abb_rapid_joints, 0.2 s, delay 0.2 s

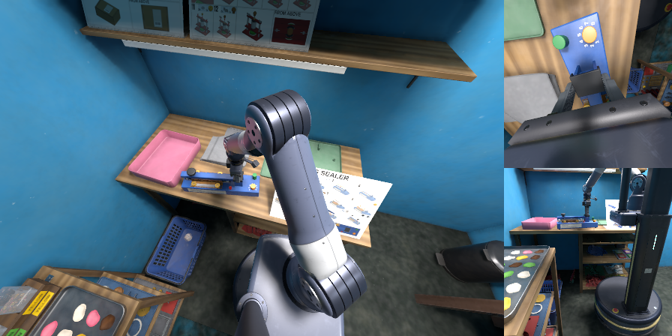R joints -44 51 84 0 44 -56, 406 338 914, 0 1 -100, -99 -17 -1, 53. Torso joints 591. Base. Head 14 56. Camera 10 172 1605, 54 13 -83, 24 -97 0
MoveAbsJ [-44.2,51.3,83.9,0.2,44.2,-55.7], vmax, fine, tool0;
g_MoveTo 53.0;
Set_torso [591.4];
Set_base [0.0,0.0,0.0];
Set_head [14.1,56.0];

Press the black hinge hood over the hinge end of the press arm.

MoveAbsJ [-44.0,51.5,84.2,0.2,43.8,-55.9], vmax, fine, tool0;
g_MoveTo 43.0;
